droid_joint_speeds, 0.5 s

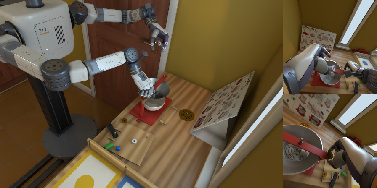R joints 85 -2 -89 70 48 -82 81, 633 108 1026, 0 0 -100, 99 -10 0, 10, tips 6 28 123, 17 63 125, 7 44 68, -10 40 60, -21 40 55. L joints 50 68 -30 112 74 -57 73, 589 272 1206, 26 -72 -64, -94 -34 -1, 19, tips 15 -23 125, 15 -71 125, 7 -43 74, -10 -40 66, -21 -39 60. Torso joints 758. Base. Camera 959 -501 1686, -36 63 -69, 83 55 8

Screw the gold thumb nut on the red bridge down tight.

[-0.01, 0.08, 0.01, 0.08, 0.02, 0.17, -0.26, 0.85, -0.034, -0.065, 0.022, -0.007, 0.060, 0.024, 0.000, 0.000, 0.004, 0.000, 0.000, 0.004, -0.001, 0.000, 0.000, 0.00, 0.00, 0.00, -0.01, 0.00, 0.00, -0.01, 0.81, 0.000, 0.000, 0.000, 0.000, 0.000, 0.000, 0.000, 0.000, 0.000, 0.000, 0.000, 0.000, 0.000, 0.000, 0.000, 0.000, 0.000, 0.000, 0.000]
